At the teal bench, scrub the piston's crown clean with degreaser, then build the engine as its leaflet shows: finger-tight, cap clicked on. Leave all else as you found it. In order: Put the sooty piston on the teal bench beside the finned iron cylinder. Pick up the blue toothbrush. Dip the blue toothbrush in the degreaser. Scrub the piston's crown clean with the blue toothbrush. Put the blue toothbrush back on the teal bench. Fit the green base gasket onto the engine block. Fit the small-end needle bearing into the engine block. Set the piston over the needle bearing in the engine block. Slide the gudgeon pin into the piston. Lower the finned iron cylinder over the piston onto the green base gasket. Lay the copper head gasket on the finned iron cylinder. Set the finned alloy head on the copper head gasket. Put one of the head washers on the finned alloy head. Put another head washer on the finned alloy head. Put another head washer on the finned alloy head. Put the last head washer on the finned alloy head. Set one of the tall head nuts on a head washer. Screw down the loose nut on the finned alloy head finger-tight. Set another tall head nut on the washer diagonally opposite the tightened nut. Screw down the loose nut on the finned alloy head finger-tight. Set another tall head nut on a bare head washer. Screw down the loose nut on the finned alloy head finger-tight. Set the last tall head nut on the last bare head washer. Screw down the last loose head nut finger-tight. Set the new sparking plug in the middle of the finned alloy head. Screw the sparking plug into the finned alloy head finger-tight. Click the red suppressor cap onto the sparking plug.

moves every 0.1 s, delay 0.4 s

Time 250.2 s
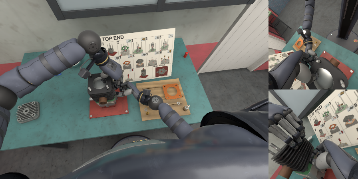C563 R473650327403523487487501599000t514540623i516558626m507544571r490541562l479540557e570626247 L470627327466594505408466518030t515475625i521430626m504430626r488430622l472429609e400581288 E484563

R507500500t500495502
R507505499
R505503500i500501500m500500502r500500502l500500502
R503502500m500500503r500500502
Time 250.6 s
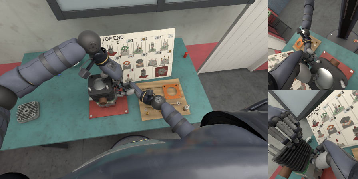C563 R476650328403522487487501599000t515541623i516555625m507544568r490541561l479540555e571625247 L470627327466594505408466518030t515475625i521431626m504430626r488430622l472429609e400581288 E484563

hold
Rr500499501l501499501
Rr500499501 Li501506499
hold
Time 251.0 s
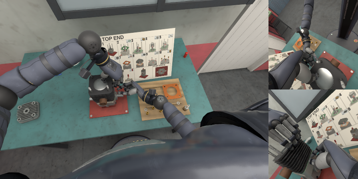C563 R479651329403522487487501599000t515537625i516557626m507544572r490541564l478540558e572625246 L470627327466594505408466518030t515475625i521431625m504430626r488430622l472429609e400581288 E484563

hold
R498500500 Li500506498
hold
R498500500
R499500500
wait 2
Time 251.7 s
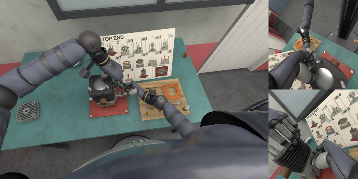C563 R479651329403523487487501599000t515537625i516557626m507544574r490540566l479539560e572625246 L470627327466594505408466518030t515475625i522431625m504430626r488430622l472429609e400581288 E484563

R502499500
R506497501
R513494502
R520492502 Li499506499
R520492502
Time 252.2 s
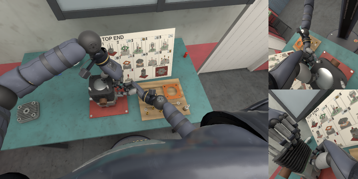C563 R479651329403523487487501599000t515537625i516557626m507544574r490540566l479539560e572625247 L470627327466594505408466518030t515475625i521431625m504430626r488430622l472429609e400581288 E484563

R515494501
R507495501
hold
R500500500
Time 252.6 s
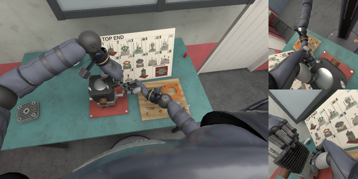C563 R485649330404523487487501599000t515537625i516557626m507544574r490540566l479539560e576624246 L470627327466594505408466518030t515475625i521431625m504430626r488430622l472429609e400581288 E484563

Li500505500
hold
Rt500498500i500503500m500500501 Li501505499
Rt499487502i500516502m499501514
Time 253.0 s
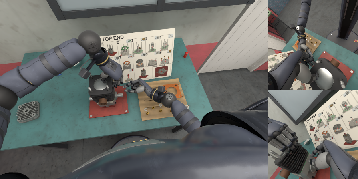C563 R488647330403523487487501599000t515537625i516557626m507544574r490540566l479539560e579623246 L470627327466594505408466518030t515475625i520431625m504430626r488430622l472429609e400581288 E484563

Rt499470502i502533502m498512535
Rt500459499i505539499m499542546
Rt501464496i506531496m501555534
Rt501479496i506517496m502546515
Rm501526502
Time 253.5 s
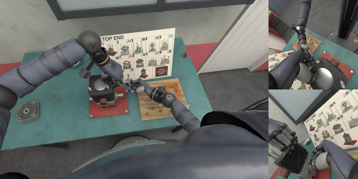C563 R488647330403523487487501599004t515533625i516562627m506543578r490540566l479539560e579623246 L470627327466594505408466518030t515475625i521431626m504430626r488430622l472429609e400581288 E484563

hold
hold
hold
Li499505499
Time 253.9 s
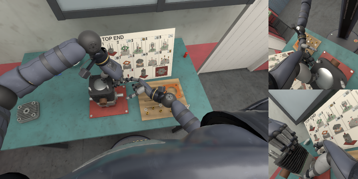C563 R488647330403523487487501599095t515490624i522604625m506596626r490540566l479539560e579623246 L470627327466594505408466518030t515475625i521431626m504430626r488430622l472429609e400581288 E484563

hold
hold
hold
hold
hold
Li501505499
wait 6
Li500505498
hold
hold
hold
hold
R501500500501500499500t500502501i500498501m500499500 L498499499
R506501501503497497500t500514501i500487501m500491499 L499495499i499506500
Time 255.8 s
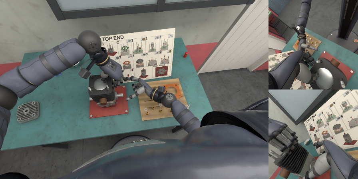C563 R488647330403523487487501599096t515488623i524606624m506607626r490540566l479539560e579623246 L470627327466594505408466518030t515475625i521430625m504430626r488430622l472429609e400581288 E484563

R513502503507494494500t500516501i500485501m500488499 L499490500
R524504505512489488500t500512501i500488500m500488500 L500482500
R535505507517485483500i500489500m500487501 L501474500
R541506509520482480500t500501498i500488500m500488500 L500470498500499498500i501500500
R543508508521480480500t500501498i500488500m500488500 L497469495500497495500i501496501
R544508508521479480500t500507499i500488500m500488500 L483471485501492487500i500495501
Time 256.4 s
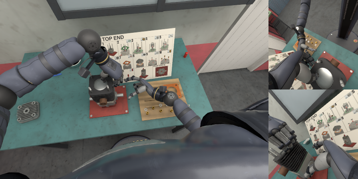C563 R491648331405528484482496598083t515498624i524594626m506598625r490540566l479539560e581622248 L470625327466594505408466518030t515475625i521430626m504430626r488430622l472429609e400580289 E484563

R543508507520478481500t500511500i500489500m500488500 L470473476501488478500i500497500
R543508507520477481500t500511500i500494500m500490500 L460474468501485472500
R543508506520477481500t500511500i500497500m500495500 L458475466502483470500
R545509507519477482500t500511500m500497500 L459476465502483469500
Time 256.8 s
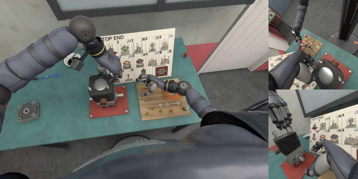C563 R508652333423558474455478587062t515504625i524580625m506583625r490540566l479539560e594617257 L469613326469595504406469516028t515475625i521434625m504430626r488430622l472428609e398576289 E484563

R546510507519476482500t500509499i499494499m500494499r500500499l500500499 L462477466501484470500
R547511507518475482500t500502500i500499500m500499500r500500501l500501500 L469481472501486476500
R548512506517474482500t500508498i499496499m500497499r500501500 L477487481500490483500
R549513507516473483500t499500500i500502500m500502500r500500501 L488494491500495491500
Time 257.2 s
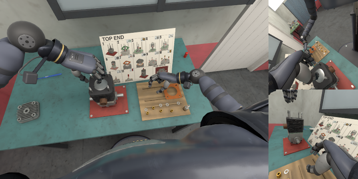C563 R529657337452584475423473559038t515517625i524570626m506570625r490540566l479539560e605609267 L457602315505600505400505495030t515475625i521431625m504430626r488430622l472428609e377579262 E484563

R549514507514473484500t500499500i500502500m500502500 L496499498
R538515506510479488500t500497501l500499500
R525514503507486492500
R512509501504493495500
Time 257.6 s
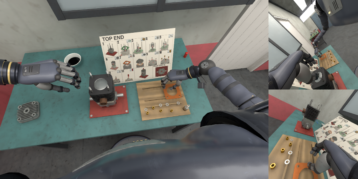C563 R550662340483598488403486520026t515525624i523567625m506567625r490540566l479539559e611601274 L444593303538592511411540477030t515475625i521431625m504430626r488430622l472428609e365573229 E484563

R504503500501498498500
hold
hold
hold
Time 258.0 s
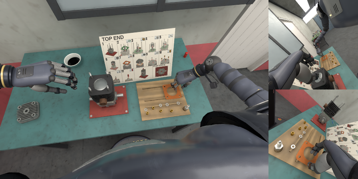C563 R567668343502600502401503488029t515525624i523568625m506569625r490540567l479539560e613597277 L443593302540591512413542475030t515475625i521431625m504430626r488430622l472428609e364571225 E484563

hold
hold
L500500501
hold
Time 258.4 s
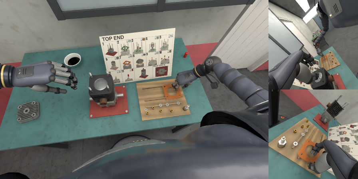C563 R568669343504600503401504486029t515525624i523568625m506569625r490540567l478539560e614597278 L443593302540591511413542475030t515475625i521431625m504430626r488430622l472428609e364571226 E484563

hold
hold
R500506500
R500512500
R500515500
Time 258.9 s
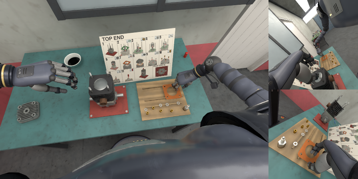C563 R568669343504600503401504486029t515525624i523568625m506569625r490540567l478539560e614597278 L443593303540591511413542475030t515475625i521431625m504430626r488430622l472428609e364572226 E484563

R500515500
R500512500
R500507500
hold
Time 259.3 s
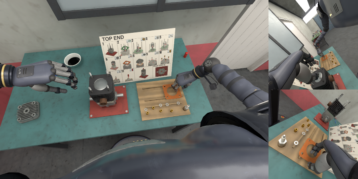C563 R568672343504600503401504486029t515525624i523568625m506569625r490540567l478539560e613598278 L443593303540591512413542475030t515475625i521431625m504430626r488430622l472428609e365572226 E484563

hold
R500500500
hold
hold
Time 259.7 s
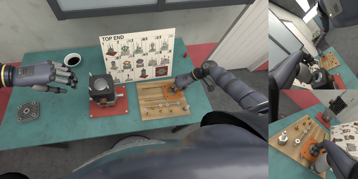C563 R568677343504600503401504486029t515525624i523568625m506569625r490540567l478539560e610600278 L443593303540591511413542475030t515475625i521431625m504430626r488430622l472428609e364572226 E484563

Rt500506500i500496500m500496500
hold
Rt500505500i500496500m500496500
Rt500504500i500496500m500496500
Rt500499500i500496500m500496500
Ri500501500m500498500
Rt501511497i499496499m500497499r500500498l500500499
Rt502523492i499492497m500493496r500500497l501500497
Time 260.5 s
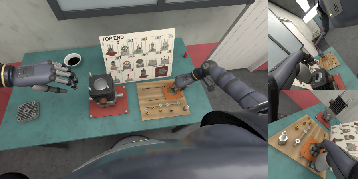C563 R568677343504600503401504486020t515530624i523565625m506565625r490540567l478539560e610600278 L443593303540591511413542475030t515475625i521431625m504430626r488430622l472428609e364572226 E484563

Rt503530488i498487495m500489494r500500497
Rt502524491i499488496m499490495r500500497l501501497
Rt502517493i499493498m499493498r500500497l501501497
Rt502518492r500500497
Rt502519492i499494498m499492497r500500497l500500498
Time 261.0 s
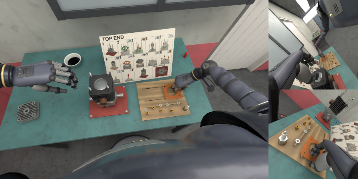C563 R568677343504600503401504486014t515533624i523562625m506562625r490540565l479539558e610600278 L443593303540591511413542475030t515475625i521431625m504430626r488430622l472428609e364572226 E484563

Rt502520491r500501497l500500498
hold
R500501500t503521491i500494498r500501498l500501498
R500499500
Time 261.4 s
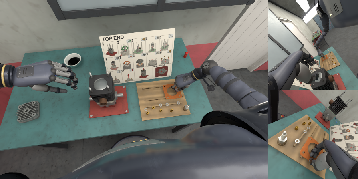C563 R568676343504600503401504487005t516538623i522556623m506559623r490540561l479540555e611600278 L443593303540591512413542476030t515475625i521431625m504430626r488430622l472428609e365572226 E484563

R500495500
R500490500r499501499l500501499
R500488499
R500488500
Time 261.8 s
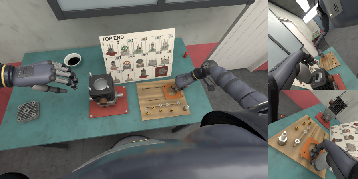C563 R568676343504600503401504486004t515538623i522556623m506559623r490541558l479540552e610600278 L443593303540591511413542475030t515475625i521431625m504430626r488430622l472428609e365572226 E484563

R500491500m500491496r500502499
hold
hold
hold
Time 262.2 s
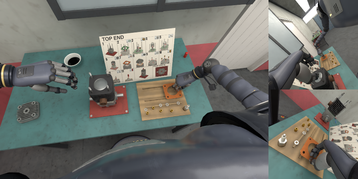C563 R568672343504600503401505486004t516540623i522557624m506560624r490542557l478541551e612598278 L443593303540591511413542475030t515475625i521431625m504430626r488430622l472428609e364572226 E484563

hold
hold
R496495500
R490490499
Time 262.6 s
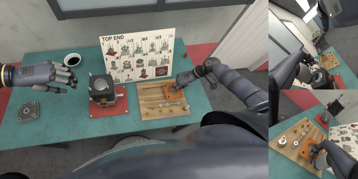C563 R568671343504600503401505486004t516540622i523557624m507560624r490543556l478542551e613597278 L443593303540591511413542475030t515475625i521431625m504430626r488430622l472428609e364572226 E484563

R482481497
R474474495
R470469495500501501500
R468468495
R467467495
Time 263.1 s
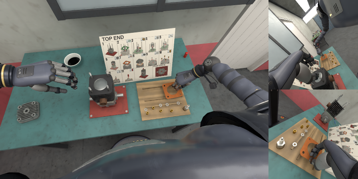C563 R566669343504600503401504486004t516540622i523557624m507560624r490543556l478542551e613597278 L443593303540591511413542475030t515475625i521431625m504430626r488430622l472428609e364572226 E484563

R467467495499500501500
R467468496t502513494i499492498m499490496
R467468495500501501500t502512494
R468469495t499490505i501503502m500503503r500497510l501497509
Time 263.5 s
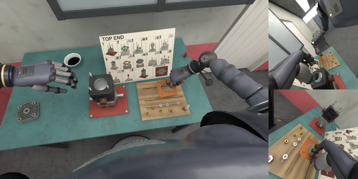C563 R554657341504600503401504487004t516541622i523558624m507560624r490543556l478542551e614595279 L443593303540591511413542475030t515475625i521431625m504430626r488430622l472428609e365572226 E484563

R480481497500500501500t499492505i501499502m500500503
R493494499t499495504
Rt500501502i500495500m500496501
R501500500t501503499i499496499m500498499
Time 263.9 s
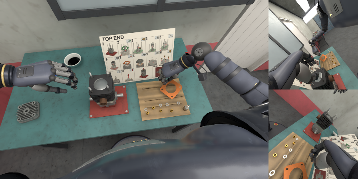C563 R540643339503600503401503488000t516548619i523555624m506554622r490543556l478542551e612595283 L443593303540591511413542475030t515475625i521431625m504430626r488430622l472428609e364572226 E484563

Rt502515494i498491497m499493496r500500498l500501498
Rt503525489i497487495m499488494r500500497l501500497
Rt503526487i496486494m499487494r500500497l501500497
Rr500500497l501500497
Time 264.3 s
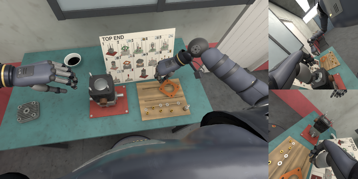C563 R534638338502600503401503488000t515541625i524554626m506554625r490540566l479538560e611596286 L443593303540591511413542475030t515475625i521431625m504430626r488430622l472428609e365572226 E484563

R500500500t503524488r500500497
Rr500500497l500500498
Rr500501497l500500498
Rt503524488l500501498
